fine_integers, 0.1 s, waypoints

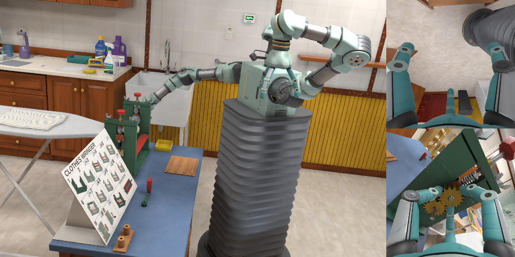R 571 -340 189, 46 89 -2, 83 -42 37, 37, tips 0 -25 145, 23 13 144, -25 13 145. L 270 407 529, 0 0 -100, 0 -100 0, 142, tips 0 82 147, 71 -41 147, -71 -41 147. Base. Camera 1040 1491 840, -37 -86 -35, -93 37 9
57147,-33967,18892,-14439,-13065,-17879,3696,0,-2493,14498,2269,1289,14438,-2512,1330,14508,27021,40702,52850,31414,1,-22,14210,0,8200,14657,7108,-4104,14653,-7110,-4104,14653,0,0,0

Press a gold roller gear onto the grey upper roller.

58198,-31948,18909,-14369,-13081,-17936,2270,100,297,13004,-1197,-551,12042,1322,-624,11820,26990,40552,52897,31404,-5,-15,14210,0,8201,14657,7110,-4105,14652,-7110,-4104,14652,-24,-31,-20
